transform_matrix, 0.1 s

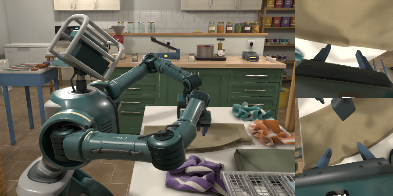R 450 58 878, -1 57 -82, 100 1 -1, 80. L 451 246 879, -1 47 -88, -100 0 0, 79. Base. Camera 325 -946 1312, -5 96 -28, 100 6 0
right matrix: -0.002 1.000 -0.009 0.450 0.824 0.007 0.566 0.058 0.566 -0.006 -0.824 0.878; gripper: 0.080
left matrix: 0.001 -1.000 -0.006 0.451 -0.884 -0.004 0.468 0.246 -0.468 0.005 -0.884 0.879; gripper: 0.079
base: 0.000 0.000 0.000

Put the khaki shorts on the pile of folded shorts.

right matrix: -0.003 1.000 -0.008 0.449 0.824 0.007 0.566 0.060 0.566 -0.005 -0.824 0.858
left matrix: 0.002 -1.000 -0.006 0.449 -0.884 -0.004 0.467 0.247 -0.467 0.004 -0.884 0.860
